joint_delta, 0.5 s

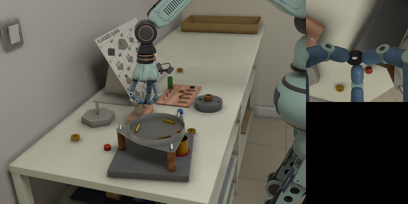R joints -27 47 81 4 45 -73, 528 298 123, 1 10 -100, -14 99 9, 17, tips 0 -20 133, 13 9 132, -13 8 132. Torso joints 318. Base. Camera 88 1356 647, 33 -85 -41, -94 -34 -5

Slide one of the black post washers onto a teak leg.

R435608256499615781485t500502498i495498497m505498497
